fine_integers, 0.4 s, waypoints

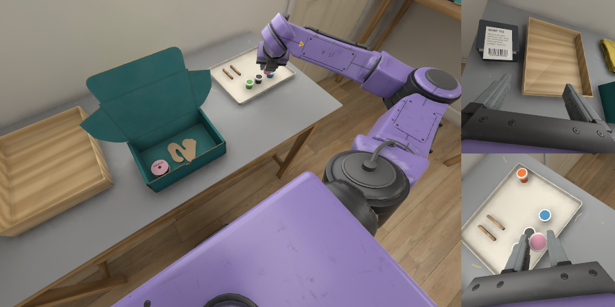R 532 -481 105, 43 -37 -83, -65 -76 0, 33. L 443 418 177, 71 -20 -68, -12 -98 16, 94. Base. Camera 104 -36 554, 40 -26 -88, -55 -84 0
53172,-48147,10534,26473,-9782,8180,3276,44269,41837,17679,27125,-679,11479,9400,0,0,0

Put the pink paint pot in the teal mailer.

48836,-31697,13466,28369,-5876,8657,3094,44254,41844,17687,27122,-680,11483,9400,-1,0,-1
